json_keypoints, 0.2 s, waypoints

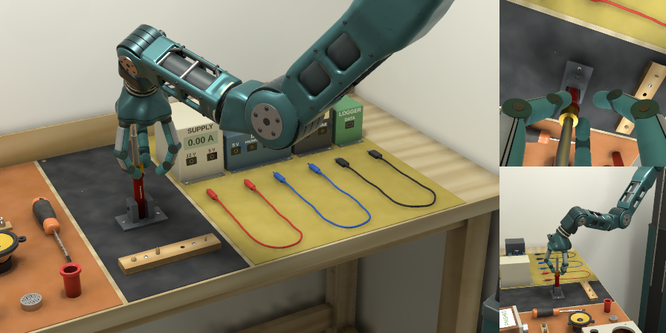R 623 37 111, 1 0 -100, -85 52 0, 30, tips 0 -24 153, 20 11 153, -20 12 153. Base. Camera -419 827 749, 63 -63 -44, -71 -70 -2
{"arm": {"points": [622.5, 37.1, 231.0, 644.4, 24.1, 111.1, 601.9, 50.3, 110.9], "thumb": [0.0, -23.8, 152.9], "index": [19.8, 11.4, 152.7], "middle": [-20.0, 11.5, 152.6]}, "base": [0.0, 0.0, 0.000]}

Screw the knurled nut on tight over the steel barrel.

{"arm": {"points": [647.0, 26.3, 231.0, 669.0, 13.1, 111.1, 626.7, 39.8, 110.9], "thumb": [0.0, -23.5, 152.4], "index": [19.6, 11.5, 152.4], "middle": [-20.3, 11.4, 152.3]}}
